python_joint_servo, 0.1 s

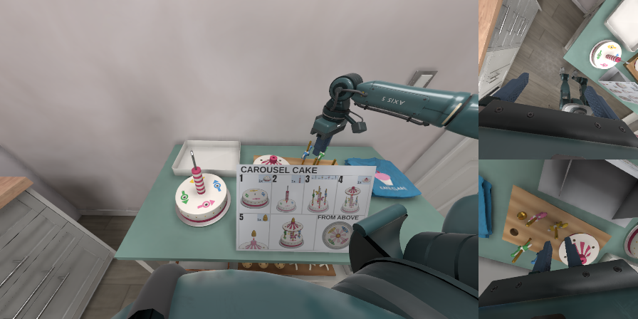R joints 121 79 -121 98 -84 89 6, 413 -457 215, -1 1 -100, -20 98 1, 26. L joints -30 147 49 61 132 -112 18, 458 316 538, 0 0 -100, 0 -100 0, 110. Torso joints 460. Base. Head -22 41. Camera 107 -31 556, 70 -28 -66, -37 -93 0
right.servo_j([2.113, 1.372, -2.109, 1.706, -1.462, 1.556, 0.108])
right.gripper.move(0.026)
left.servo_j([-0.519, 2.559, 0.854, 1.073, 2.304, -1.956, 0.320])
left.gripper.move(0.110)
torso.move(0.460)
base.move(0.000, 0.000, 0.000)
head.move(-0.383, 0.716)

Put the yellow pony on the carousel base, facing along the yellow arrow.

right.servo_j([2.108, 1.369, -2.110, 1.704, -1.464, 1.551, 0.091])
right.gripper.move(0.025)
